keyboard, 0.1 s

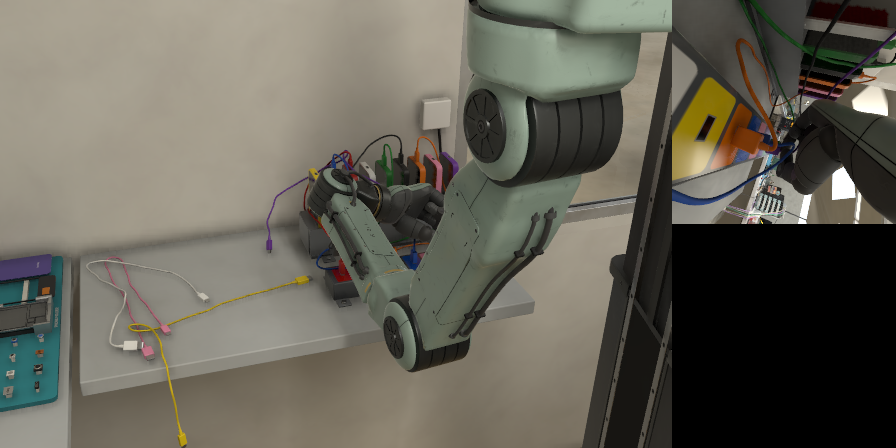R 213 689 1223, 84 46 -27, 31 0 95, 0, tips 20 50 128, 25 62 131, 8 54 76, -14 52 67. Camera 1612, 0 47 88, 100 1 0

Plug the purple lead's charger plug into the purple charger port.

> s1
